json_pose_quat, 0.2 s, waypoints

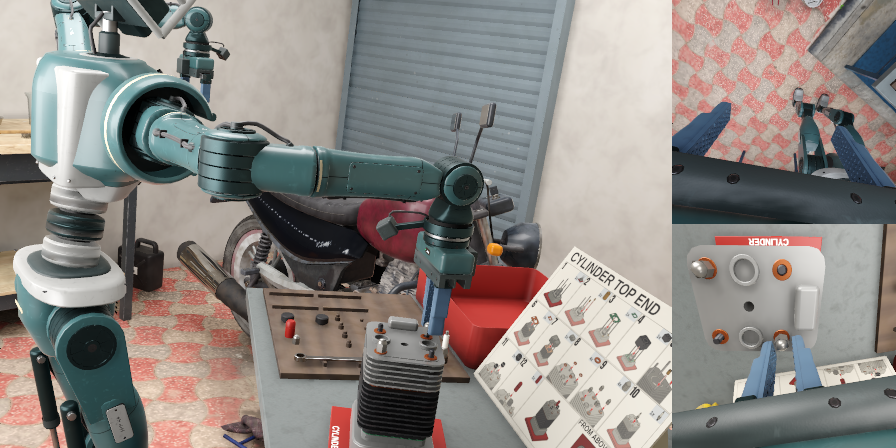R 299 -657 205, 0 0 -100, 39 92 0, 19. L 356 348 371, 0 0 -100, 0 -100 0, 110. Base. Camera -396 -1345 592, 57 78 -26, 82 -56 12
{"right": {"position": [0.299, -0.657, 0.205], "rotation": [0.001, 0.199, 0.980, 0.000], "gripper": 0.019}, "left": {"position": [0.356, 0.348, 0.371], "rotation": [0.000, -1.000, -0.001, 0.000], "gripper": 0.110}, "base": [0.000, 0.000, 0.000]}

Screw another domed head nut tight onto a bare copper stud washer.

{"right": {"position": [0.298, -0.656, 0.206], "rotation": [0.001, 0.178, 0.984, 0.000]}, "left": {"position": [0.356, 0.348, 0.372]}}
